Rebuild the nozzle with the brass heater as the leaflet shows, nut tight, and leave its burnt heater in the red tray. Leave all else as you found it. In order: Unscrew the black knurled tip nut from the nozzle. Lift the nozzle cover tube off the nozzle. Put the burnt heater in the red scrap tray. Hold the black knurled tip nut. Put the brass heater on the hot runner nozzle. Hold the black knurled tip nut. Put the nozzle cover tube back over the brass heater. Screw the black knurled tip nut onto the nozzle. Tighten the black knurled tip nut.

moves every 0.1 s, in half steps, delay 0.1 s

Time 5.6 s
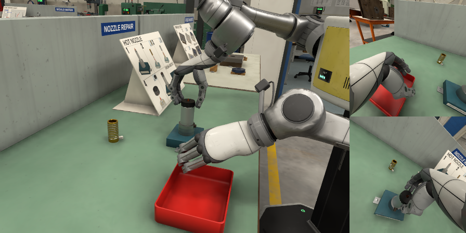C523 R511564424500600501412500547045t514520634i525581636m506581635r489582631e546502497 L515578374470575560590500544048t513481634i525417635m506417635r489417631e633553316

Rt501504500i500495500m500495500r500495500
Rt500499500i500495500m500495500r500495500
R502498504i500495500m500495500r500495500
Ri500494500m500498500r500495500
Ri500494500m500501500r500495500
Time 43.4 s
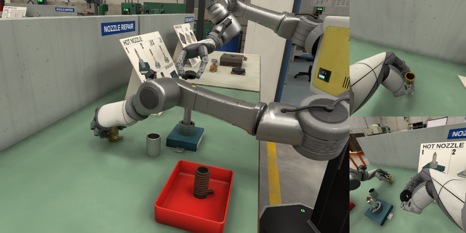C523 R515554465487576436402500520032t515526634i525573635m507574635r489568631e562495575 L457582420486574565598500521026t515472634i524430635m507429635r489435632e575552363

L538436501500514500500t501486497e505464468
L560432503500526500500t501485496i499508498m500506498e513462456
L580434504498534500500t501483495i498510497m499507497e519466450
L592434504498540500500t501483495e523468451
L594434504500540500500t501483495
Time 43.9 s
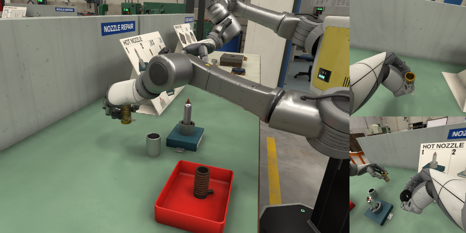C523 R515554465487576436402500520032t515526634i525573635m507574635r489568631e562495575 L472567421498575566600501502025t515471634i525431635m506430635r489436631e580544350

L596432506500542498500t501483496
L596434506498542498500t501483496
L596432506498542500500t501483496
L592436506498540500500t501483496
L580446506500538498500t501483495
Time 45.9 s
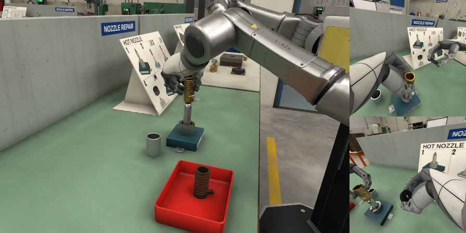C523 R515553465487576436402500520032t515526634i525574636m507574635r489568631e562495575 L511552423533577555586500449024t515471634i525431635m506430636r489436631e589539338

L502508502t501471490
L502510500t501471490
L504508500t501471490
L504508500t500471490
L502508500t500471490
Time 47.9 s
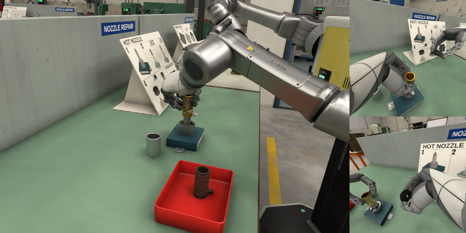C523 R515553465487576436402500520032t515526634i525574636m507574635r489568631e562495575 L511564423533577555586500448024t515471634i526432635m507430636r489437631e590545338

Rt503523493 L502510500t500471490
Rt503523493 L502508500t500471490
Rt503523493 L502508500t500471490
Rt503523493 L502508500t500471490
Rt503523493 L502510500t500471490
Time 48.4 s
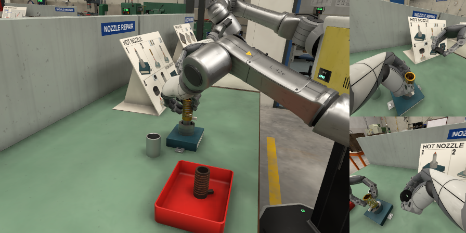C523 R515553465487576436402500520032t515526634i525574636m507574635r489568631e562495575 L511567423533577555586500449024t515471634i526432635m507430636r489437631e591547339

Rt503523493 L502510500t500471490
Rt503523493 L502508500t500471490
Rt503523493 L502508500t500471490
Rt503523493 L502508500t500471490
Rt503523493 L502508500t500471490
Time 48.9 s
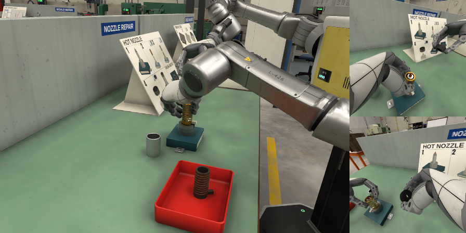C523 R515553465487576436402500520032t515526634i525574636m507574635r489568631e562495575 L511570423533577555586500449024t515471634i526432635m507430636r489437631e591549339

Rt502523493 L502508500t500471490
Rt502523493 L502506500t500471490
Rt502523494 Lt500471490
Rt502523494 Lt500471490
Rt502523493 Lt500471490
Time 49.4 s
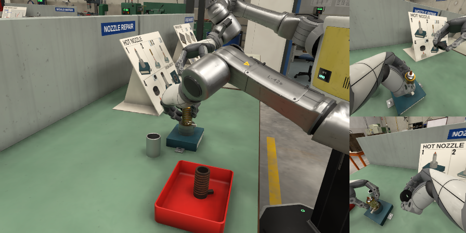C523 R515553465487576436402500520032t515526634i525574636m507574635r489568631e562495575 L511572423533577555586500448024t515471634i526432635m507430636r489437631e591550339

Rt502523493 L502498500t500471490
Rt502523493 L502500500t500483495i498509497m500507497
Rt502523494 Lt500498500i500501500m500501500
Rt502523494 Lt500501500i500499500m500499500r500499500
Rt502523494
Rt502523493 Lt500500499i500499500m500499500r500498500
Rt502523493 L504496500m500499500r500498500
Rt502523493 L500490494t499504500i500496500m500495500r500495500
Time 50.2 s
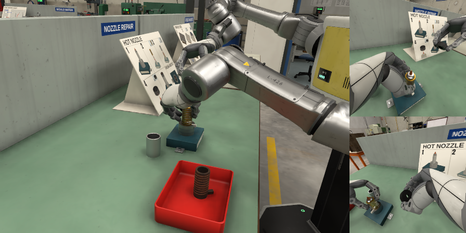C523 R515554465487576436402500520032t515526634i525574636m507574635r489568631e562495575 L511572423533577555586500449029t515474634i526429636m507428636r489435631e591550339

Rt502523494 L494478486t499507500i499491499m500491499r500490500
Rt502523494 L489466476t499508500i499486499m500490499r500486500
Rt502523493 L483454468t499505500i499491500m500494500r500489500
Rt502523493 L481456464500494500500t500502500i500497500r500492500
Rt502523493 L483470466500486500500
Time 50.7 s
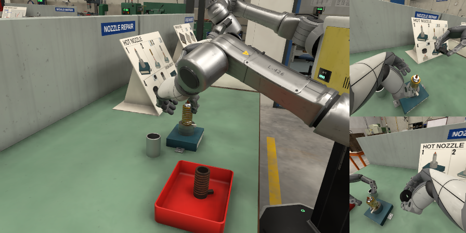C523 R515553465487576436402500520032t515526634i525574636m507574635r489568631e562495575 L507564417532577555587500450049t513482634i525416635m507417635r489419632e590545338

Rt502523494 L487486466500472500500i500501500e521486477
Rt502523494 L491500468500456500500
Rt502523494 L495510470502446500500
Rt502523493 L497516472504442500500
Rt502523493 L497522472504440500500
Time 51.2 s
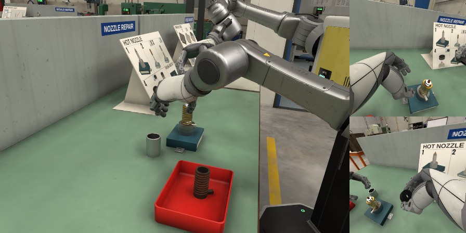C523 R515553465487576436402500520032t515526634i525574636m507574635r489568631e562495575 L503564408509576564599500487048t513482634i525417635m507417635r489417631e600544329

Rt502523493 L497524474502440500500
Rt502523494 L497524476502440502500
Rt502523494 L495524478502438502500
Rt502523494 L495524476504438502500
Rt502523493 L495524478504440502500
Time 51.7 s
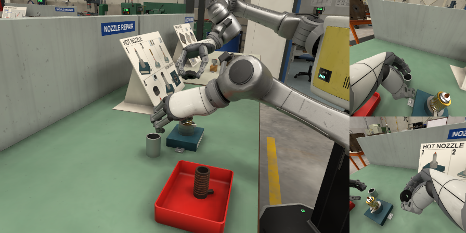C523 R515553465487576436402500520032t515526634i525574636m507574635r489568631e562495575 L500570401473575561591500541048t513482634i525417635m507417635r489417631e607557330

Rt502523493 L494522480502444502500
Rt501523493 L494518484500450502500
Rt501523493 L496516486500462502500
Rt501523494 L498512492500474500500
Rt501523494 L500506494500484500500
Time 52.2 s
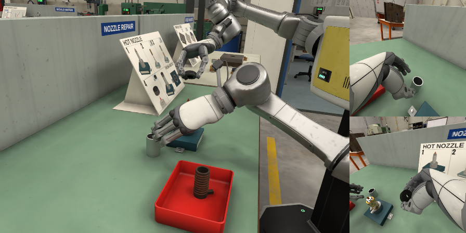C523 R515553465487576436402500520032t515526634i525574636m507574635r489568631e562495575 L497575396450573547568500573048t513482634i525417635m507417635r489417631e605569338

Rt501523494
Rt501523493 L502500500500498500500
Rt501523493
Rt501523493
Rt501523494
Rt501523494
Rt501523494 L496506506
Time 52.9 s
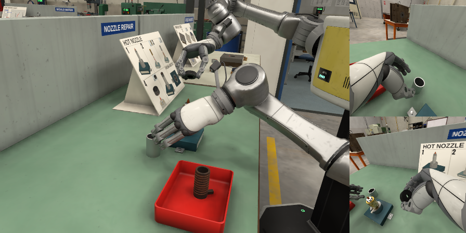C523 R515553465487576436402500520032t515526634i525574636m507574635r489568631e562495575 L497575395449573545566500575048t513482634i525417635m507417635r489417631e605570339

Rt501523493 L488516512
Rt501523493 L480526517
Rt501523493 L478530519
Rt501523494 L478530519
Rt501523494 L480528519
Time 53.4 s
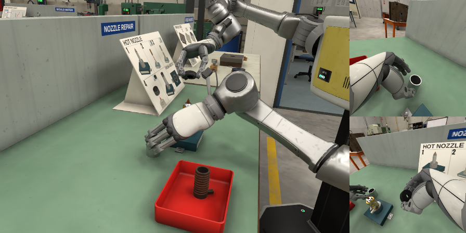C523 R515554465487576436402500520032t515526634i525574636m507574635r489568631e562495575 L492581399449573545566500575048t513482634i525417635m507417635r489417631e602573343

Rt501523494 L486522516
Rt501523493 L490516512
Rt501523493 L496508506
Rt501523493
Rt501523494 L502498500
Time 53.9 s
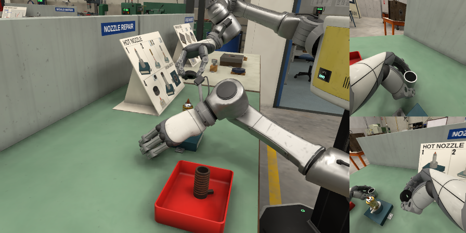C523 R515553465487576436402500520032t515526634i525574636m507574635r489568631e562495575 L489586402449573545566500575048t513482634i525417635m507417635r489417631e600576347

Rt501523494 L502498500
Rt501523494 Lt500499500i500501500m500502500r500502500
Rt501523493 Lt501495500i500504500m500505500r500505500
Rt501523493 Lm500505500r500505500
Rt501523493 Li500504500m500505500r500505500
Rt500523494 Lt501497500i500504500m500505500r500505500
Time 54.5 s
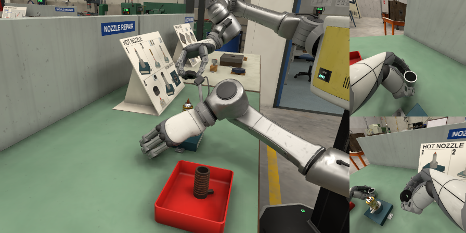C523 R515553465487576436402500520032t515526634i525574636m507574635r489568631e562495575 L489586402449573545566500575039t514477634i525421635m507423635r489423631e600576347

Rt500523494 Lt500497500i500504500m500505500r500505500
Rt500523494 Lt500501500i500504500m500502500r500505500
Rt500523493 Li500504500m500500499r500505500
Rt500523493 Li500504500r500505500
Rt500523493 Lt500499500i500499500m500501500r500502500
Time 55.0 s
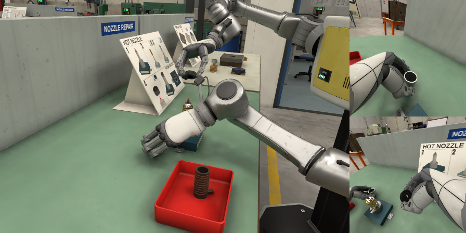C523 R515553465487576436402500520032t515526634i525574636m507574635r489568631e562495575 L489586402449573545566500575036t514478634i525427635m507425635r489431632e600576347

Rt500523494i499485496 Lt501492499i500502499m500503500
Rt500523494 Lt501485497i499506498m500505499
Rt500523494 L502496500t501481496i499509498m500506498
Rt500523493 L502480500t501483496i499509498e490486496
Rt500523493 L504460502t501483497i499510498m499507498e486478494
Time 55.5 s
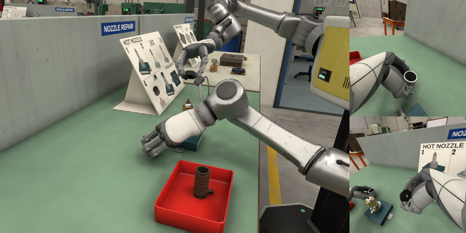C523 R515554465487576436402500520032t515526634i526573636m507574635r489568631e562495575 L489585402449573545566500575033t514475634i525427635m507426635r489431632e599575347

Rt500523493 L516438510t501483497m499508498r500501500e482472496
Rt500523494 L527422523498502498500t501483497e478468497
Rt500523494 L541412535498504498500t501483496e474466499
Rt500523493 L551412545498506498500t501482496e472466503
Rt500523493 L557414551498506498500t501482496e468466509
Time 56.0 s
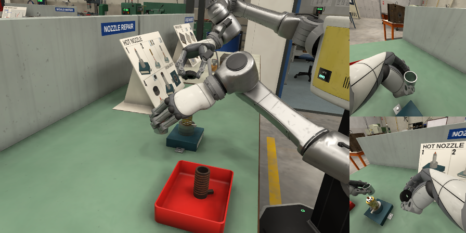C523 R515554465487576436402500520032t515526634i526573636m507574635r489568631e562495575 L495569407450574545567500574032t514475634i525427635m506427636r489432632e596569346

Rt500523493 L559414551498506498500t501482496e466466513
Rt500523494 L555418549498504498500t500482496e462462517
Rt500523494 L551426545498504498500t500482496
Rt500523493 L541452537498504496500t500482496
Rt500523493 L531478527t500482496
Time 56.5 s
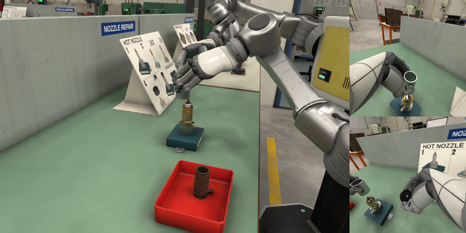C523 R515553465487576436402500520032t515526634i526573636m507574635r489568631e562495575 L510548421453575546570500571032t514475634i525427635m506427636r489432632e586559350

Rt501523493 L522504517500502498500t500482496
Rt501523494 L512520508t500482496
Rt501523494 L506528502500502500500t500482496
Rt501523493 L504526500t500482496
Rt501523493 L504516500t500483495
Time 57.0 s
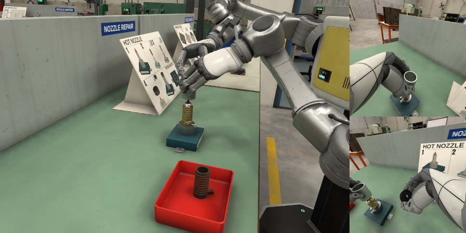C523 R515553465487576436402500520032t515526634i526573636m507574635r489568631e562495575 L512553423454576546571500570032t514475634i525427635m506427636r489432632e587562351

Rt501523493 Lt499483495
Rt501523494 Lt499483496
Rt501523494 Lt499483496
Rt501523493 L502498498t499480495i499511497
Rt501523493 L502506498502500502500t500473492i499515495m500510496
Rt501523493 L502514498t500472491i499516495
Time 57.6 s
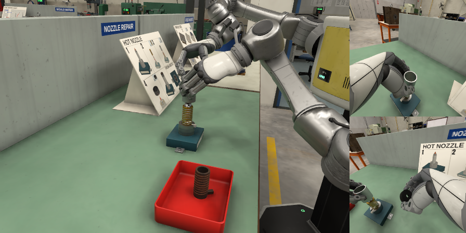C523 R515553465487576436402500520032t515526634i526573636m507574635r489568631e562495575 L512554423454575547571500570032t514475634i525427635m506427635r489432632e588564351

Rt501523494 L502516498502500502500t501471491i498517495m500511496r500501500e510510496
Rt501523494 L502514500502500502500t500471491e510508494
Rt501523493 L504512500t500471491
Rt501523493 L504514498t500471491
Rt501523493 L502518500t500471491
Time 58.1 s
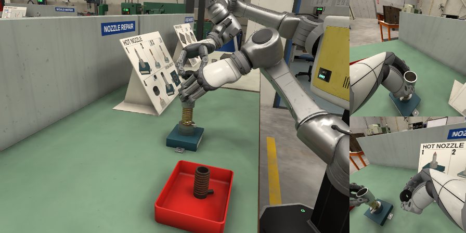C523 R515553465487576436402500520032t515526634i526573636m507574635r489568631e562495575 L512559423453574548571500570032t514475634i525427635m506427635r489433631e590566350

Rt501523494 L502524500t500471491
Rt501523494 L502530500t500471491
Rt501523493i498484495 L504536500t500471491
Rt501523493 L504534500t500471491
Rt501523493 L502528498t500471491e512512496
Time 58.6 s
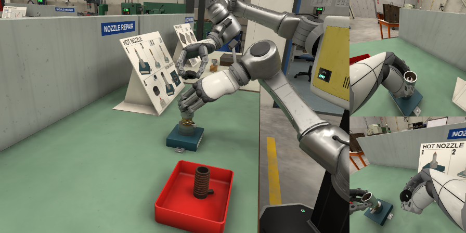C523 R515553465487576436402500520031t515526634i526573636m507574635r489568631e562495575 L512567423453574548571500570032t514475634i525427635m506427635r489433631e594572350

Rt501523494i497485496 L502522498t500471491e510508496
Rt501523494 L502516500t500471491e506506498
Rt501523494 L502508500t500471491
Rt501523494 Lt499471491
Rt501523493 Lt499471491
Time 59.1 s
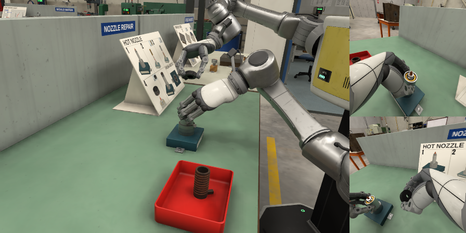C523 R515553465487576436402500520032t515526634i525573636m507574635r489568631e562495575 L512571423453574548571500570032t514475634i525427635m506427635r489433631e596573349

Rt501523493 Lt499471491
Rt501523493 Lt499476493i499514496m500509497
R500496494502496500500t501523494 L502500500t499491498i500505499m500503499
R500496486506490500500t501523494 L502502500t500501500i499500500m500499500
R499494476510482502500t501523494 Li499499500r500499500
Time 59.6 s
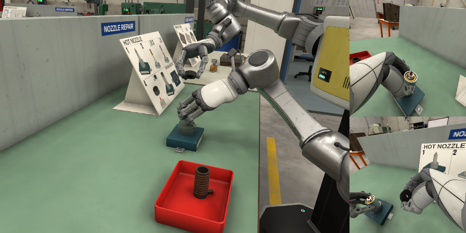C523 R515553464489577437401500517032t515526634i525573636m507574635r489568631e561495574 L512571423453574548571500570034t514476634i525427635m507426635r489433631e596573349

R497492468514476502500t501523493 L502500500m500499500r500498500
R497492464518472502500t501523493 L502496500t500501500i500499500m500499500r500498500
R497492460520470502500t501523493 L504494498t500502500i500498500m500497500r500497500
R495490460518470502500t501523494 L510484492t499505500i500493500m500493500r500492500
R495490458518468502500t501523494 L518474482t499505500i500493500m500493500r500489500
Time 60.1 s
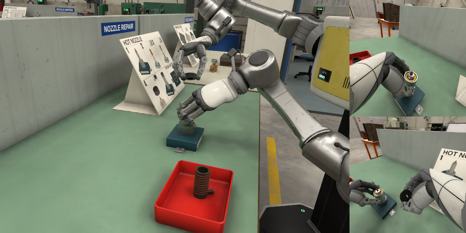C523 R514552455502586449400497491032t515526634i525574636m507574635r489568631e557491566 L513571422453574548571500570041t514479634i524423635m507422635r489428632e596573349

R497492458518468500500t501523494 L525466471t500502500r500488500
R497492458518468502500t501523493 L527466459500502500500
R497492458518468504500t501523493 L517480440500510500500e545476441
R499492458518470504500t501523493 L508500426500522500500
R499494458518470506500t501523494 L500518410500530500500
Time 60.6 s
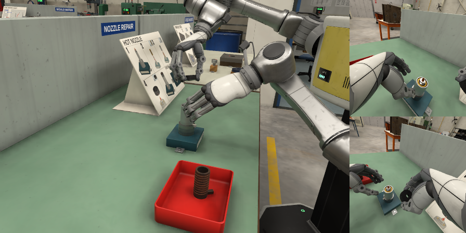C523 R513551445512594467407499463032t515526634i525574636m507574635r489568631e552490554 L517565410457574551576500565048t513481634i524418635m507417635r489416632e606568336

R499494458516468510500t501523494 L494528402500532500500
R499492460514468512500t501523494e485500454 L494530404500530500500
R499492462514468512500t501523494e485502452 L494526416500526500500
R501492462514468512500t501523493 L496518438500518502500
R501494462514470512500t501523493 L497510458500510502500
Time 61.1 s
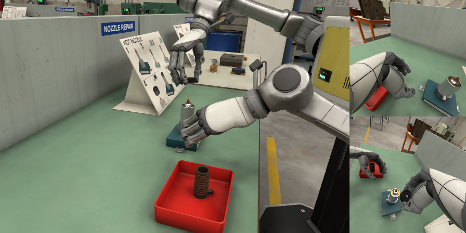C523 R512550434510598485422498437032t515526634i525573636m507574635r489568631e548490542 L516573388471575560590500544048t513481634i524418635m507417635r489416632e626559321

R499496464514470514500t501523493 L500506480500506500500
R501498466514470512500t501523494
R503500476512472510500t501523494
R502504484510478510500t501523494
R500506488506486508500t501523493
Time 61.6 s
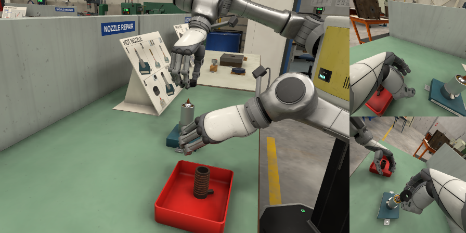C523 R512551426502600498441500419032t515526634i525573636m507574635r489568631e546492532 L516574385473575561591500542048t513481634i524418635m507417635r489416632e628558320

R500510488502492504500t501523493
R502516490t501523493
R502520494500500500500t501523494
R502522496t501523494
R502522500t501523494
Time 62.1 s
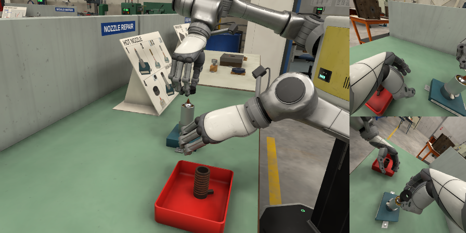C523 R511556424500600500444500417032t515526634i525574636m507574635r489568631e545495529 L516574385472575561591500542048t513481634i524418635m507417635r489416632e628558320

R502524502t501523494
R502524502t501523493
R502524502t501523493
R502520502t501523493
Rt501523494
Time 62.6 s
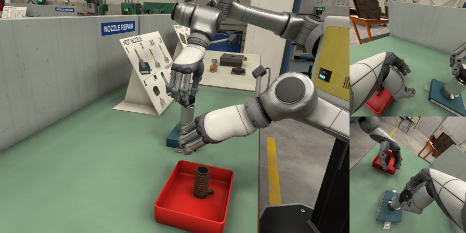C523 R511563424500600500444500417032t514525634i525573636m507574635r489568631e544498529 L516574385472575561591500542048t513481634i524418635m507417635r489416632e628558320

R502502502t501524494
Rt501524493
Rt501524493m500494498
Rt501524493
Rt501524493
Rt501524493 L500498502
Rt501524493 L500498504
Rt501524493
Rt501524493
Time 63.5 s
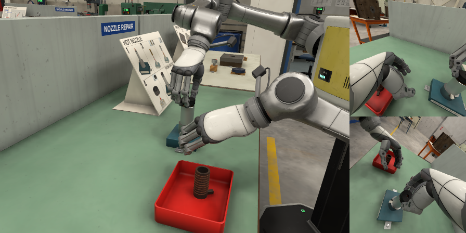C523 R512563424500600500444500417032t514525634i525573636m507574635r489568631e544499529 L516574386472574561591500542048t513481634i524418635m507417635r489416632e627558320

Rt501524493
Rt501524493
R502500502500512500500t501524493
R502500502500536500500t501524493
R502500502502562500500t501524493
R502500502502584500500t501524493
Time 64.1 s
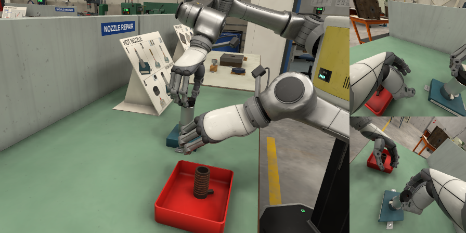C523 R511563424501600500426500433032t514526634i525573636m507574635r489568631e545492525 L516574386472575561591500542048t513481634i524418635m507417635r489416632e627558320

R502500500502596500500t501524493
R502500500500600502500t501524493e520458400
R502500502502600502500t501524493
R502500502502602500500t501524494
R502500500502594500500t501524493
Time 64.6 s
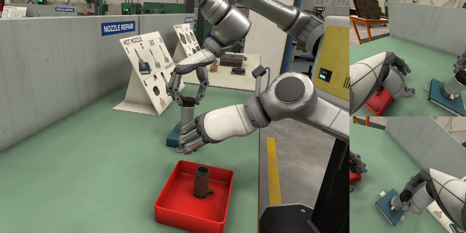C523 R511563424500600499401501516032t514525634i525573636m507574635r489568631e550483502 L516574385472574561591500542048t513481634i524418635m507417635r489416632e627558320

R504500500502580500500t501524493
R504498500502558500500t501524493
R504496500502530500500t501524493
R504494500t501524493 L502498502
R504492502t501524493
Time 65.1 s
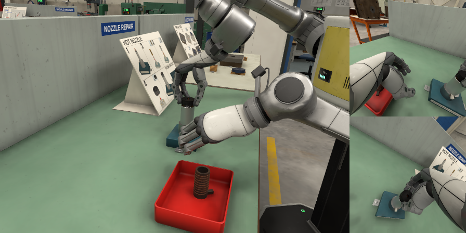C523 R511563424500600500418500557032t515526634i525573636m507574635r489568631e552485490 L516574386472575561591500542048t513481634i524418635m507417635r489416632e627558320

Rt501523493
Rt501523494
Rt501523494
Rt501523494
Rt501523494i498485495
R502494500t500513497i499491498m500496499
R500494500t500501500i500499500m500499500
R500494502500492500500t500499500i500501500m500501500r500501500
R498494502500478500500
R494496502500468500500t500500499i500501500m500501500r500502500
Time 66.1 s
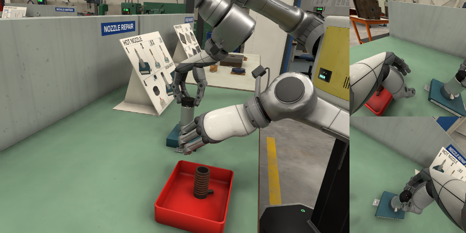C523 R511562423500600500415500553036t514524634i525575636m507576636r489568631e552484491 L516574385472574561591500542048t513481634i524418635m507417635r489416632e627558320

R492498504500462500500r500502500
R492498504498462500500t500498500i500505500m500504500r500505500
R490496504498462500500t499496500i500508500m500507500r500510500
R484498496500468500500m500505500r500512500
R477500475500480500500r500508500
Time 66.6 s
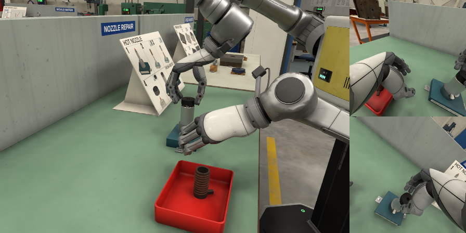C523 R509562423500600500402500522050t513515634i525581636m507581636r489577631e550484499 L516574385472574561591500542048t513481634i524418635m507417635r489416632e627558320

R469500467500490500500t501504500i500500499
R460500481500494500500t501508500
R462500511498494500500t501507500
R473500541498494502500t501506499
R491500560498494502500
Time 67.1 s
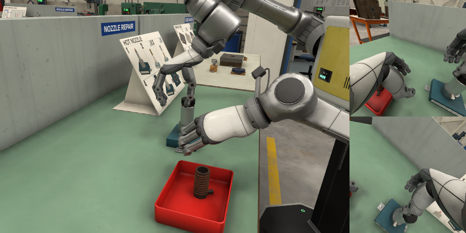C523 R500562418501600500401501512046t514520634i525582635m507582636r489583631e549487498 L516574385472574561591500542048t513481634i524418635m507417635r489416632e627558320

R512500570500494500500
R533500555500492500500t498491501
R545502525500492500500t498488502
R544502491502494500500t498487502
R535502461502494498500t498487502
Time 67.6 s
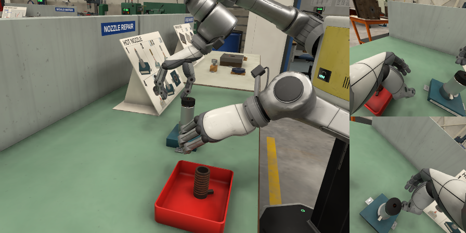C523 R504562430499600499400499507041t514525633i525582635m507582636r489583631e549483509 L516574386472575561591500542048t513481634i524418635m507417635r489416632e627558320

R519502442500494498500t498491501
R498502436500494500500
R477502451500496500500t501504500
R465500479500494500500t501506500
R464498509498494500500t501506500
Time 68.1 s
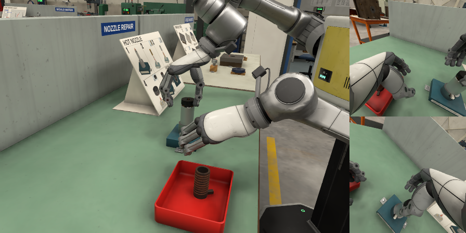C523 R505562416500600501400500501053t512513635i525582635m507582636r489583631e549487498 L516574385472574561591500542048t513481634i524418635m507417635r489416632e627558320

R471498537498494502500t501505500
R483498560500494502500t501506499
R496500580502494502500
R522502569498490500500
R541502537500490500500t498488502
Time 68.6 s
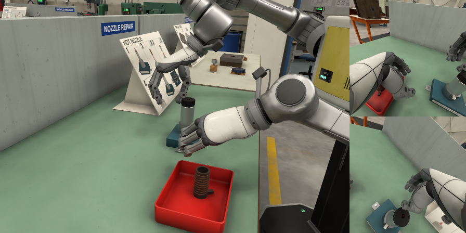C523 R499562426500600500400500497036t515530632i525582635m507582636r489583631e548485511 L515574386473575561591500542048t513481634i524418635m507417635r489416632e627558320

R546500497502492500500t498488502
R539500463502494500500t499496500
R525500445500494498500t500499500
R504500436500494498500t501506500
R483500450500494500500t502509500
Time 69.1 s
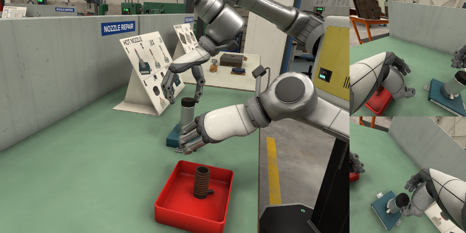C523 R508562421500600500401500490055t512511634i525582635m507582636r489583631e548486505 L516574385472574561591500542048t513481634i524418635m507417635r489416632e627558320

R467500473498494500500t502511500
R462500503498494500500t501508499
R465498533498494502500t501505499
R477498553498496502500t500501500
R494498566500494500500t499495501
